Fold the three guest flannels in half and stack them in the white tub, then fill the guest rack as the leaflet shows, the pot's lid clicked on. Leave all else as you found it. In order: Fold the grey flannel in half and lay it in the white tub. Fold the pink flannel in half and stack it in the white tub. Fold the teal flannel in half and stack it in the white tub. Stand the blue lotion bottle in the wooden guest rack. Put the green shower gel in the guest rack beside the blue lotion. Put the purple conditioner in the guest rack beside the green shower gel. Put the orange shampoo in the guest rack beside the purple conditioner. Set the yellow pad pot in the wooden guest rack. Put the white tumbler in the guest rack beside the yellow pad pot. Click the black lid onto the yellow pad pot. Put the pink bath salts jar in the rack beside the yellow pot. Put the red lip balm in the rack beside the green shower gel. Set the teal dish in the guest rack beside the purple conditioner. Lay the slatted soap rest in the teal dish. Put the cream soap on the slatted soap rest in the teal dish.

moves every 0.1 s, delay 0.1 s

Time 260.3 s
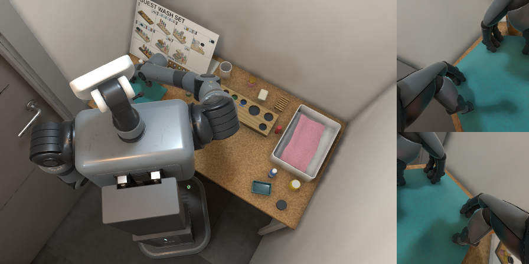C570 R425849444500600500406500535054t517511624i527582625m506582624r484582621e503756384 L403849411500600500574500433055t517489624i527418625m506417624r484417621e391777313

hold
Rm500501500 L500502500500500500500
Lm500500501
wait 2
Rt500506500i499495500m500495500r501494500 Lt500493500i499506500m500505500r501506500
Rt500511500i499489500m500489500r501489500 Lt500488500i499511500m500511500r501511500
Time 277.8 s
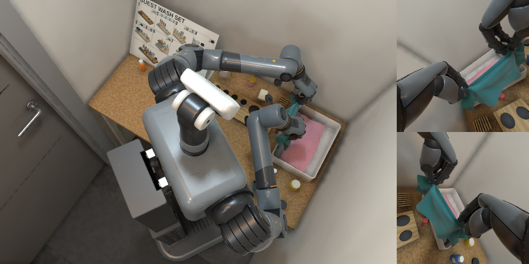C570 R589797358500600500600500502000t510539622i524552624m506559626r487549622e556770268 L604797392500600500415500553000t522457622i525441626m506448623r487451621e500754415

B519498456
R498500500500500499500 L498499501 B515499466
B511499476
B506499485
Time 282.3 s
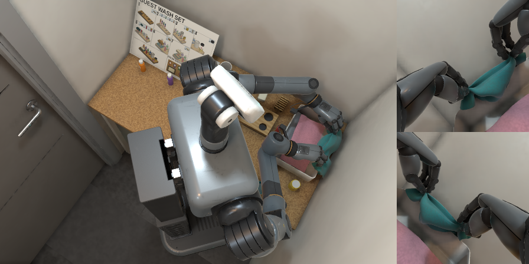C570 R618823343558580486578440482000t509540622i524552624m506560627r487549621e557770270 L637823375546581462437559551000t522455622i525441626m506448623r487451621e521767396

hold
L500500500
hold
hold
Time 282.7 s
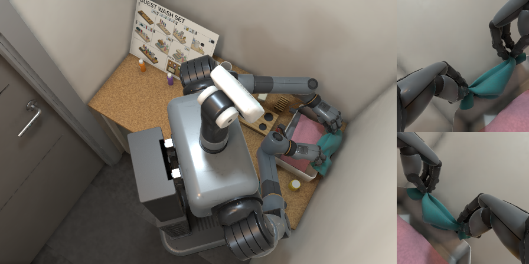C570 R617824343557581486579441482000t509540622i524552624m506560627r487548621e556770271 L637824375545581463437559551000t522455622i525441626m506448623r487451621e520767396

R499501500501500501500 L499501501
R497503502 L497503502501500501500
R495505503501500502500 L494505503502500502500
R493506504501500504500 L493506503503500503500
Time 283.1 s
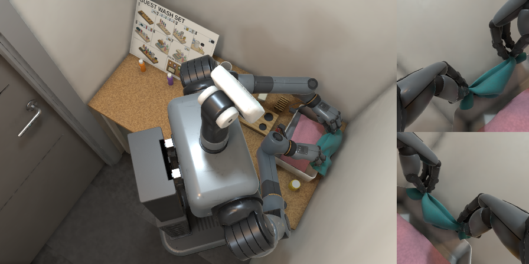C570 R617824344556582487580442481000t509540622i524552624m506560627r487548621e556770271 L636824376545582464437557552000t522455622i525441626m506448623r487451621e519767397

R492507505501500505500 L492507504503500504500
R491507505501500505500 L491507505503500504500
R492508505501500505500 L491508505503500504500
R492508506501500505500 L491508504503500504500
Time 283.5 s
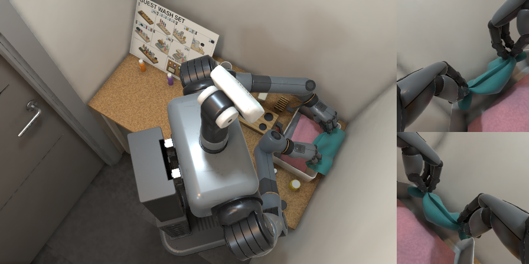C570 R613828346550586488583449480000t509540622i524552624m506560627r487548621e553771273 L632828378540586468434551554000t522455622i525441626m506448623r487451621e517767399

R491508506501500505500e499500504 L491508505504500504500
R491508505501500506500 L491508506504500505500
R491507506502499506500 L491507505504500505500
R491506506502499507500t511532485 L491507505504500505500e496496509
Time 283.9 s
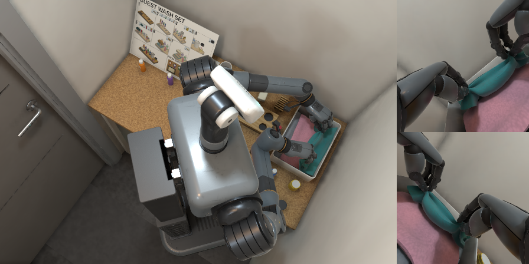C570 R609832348543590490587456480000t509540622i524552624m506559627r487548621e552771274 L628831380534590472430544557000t522455622i525441626m506448623r487451621e515767401

R491506505501499507500 L491507505505500506500
R491506506502499508500 L491506505505500506500
R490506506502499508500 L490506506505500506500
R490506506502499508500i499483491 L490506506505500506500
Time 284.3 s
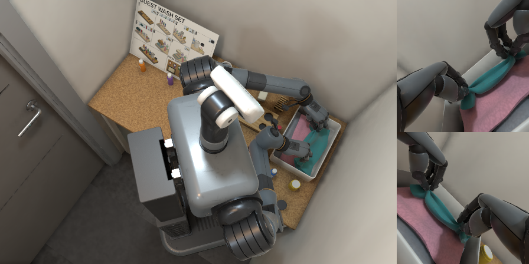C570 R605835351533594493592466480000t509540622i524552624m506559627r487548621e551772274 L624835383526594479427534559000t522455622i525441626m506448623r487451621e513765404

R490505506502498508500 L490505506506500507500
R491504506501498508500 L490505506506500507500
R491504506501498509500 L490504506506500507500
R490504506502498509500 L490504505505500507500
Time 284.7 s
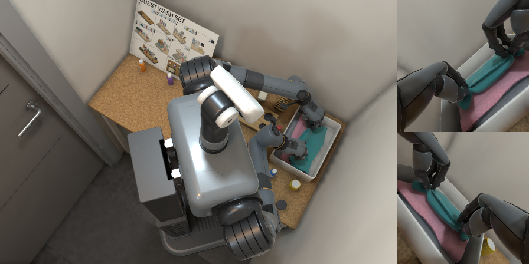C570 R600837354522598496596478482000t509540622i524551624m506559627r487548621e549772275 L619837386517598487424521562000t522455622i525441626m506448623r487451621e512764407

R491504505502499508500 L491503505505500506500
R492502505501499506500 L492503505505500505500
R494501504501499505500t511533484 L494502504503500504500
R496501502 L497501502502500502500
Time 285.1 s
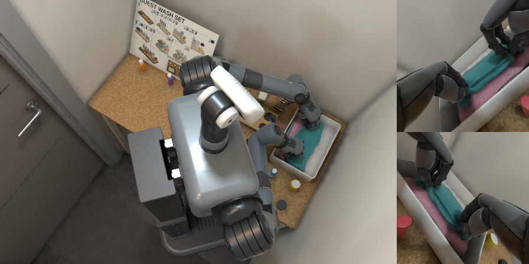C570 R596838356511599498598489484000t509540622i524551624m506559627r487548621e548772275 L615839388508599494423510563000t522455622i525441626m506448623r487451621e511763408

R498501501500499502500r500499500 L499500501501500501500
hold
R500500500500500500500
hold
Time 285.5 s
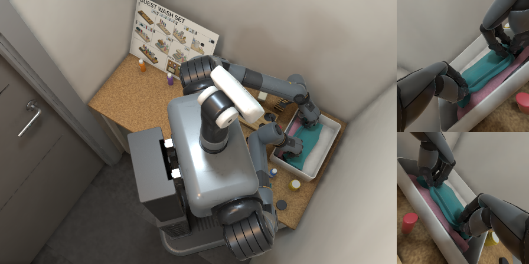C570 R595839357509600499598491484000t509540622i524551624m506559627r487548621e548772275 L615839388507600494423509563000t522455622i525441626m506448623r487451621e511763408

hold
R500501500500500501500 L499501500501500501500
R499501500501499502500 L498501501
R498501501501499502500 L498501501502500502500
R498502501500500503500 L498502501502500502500
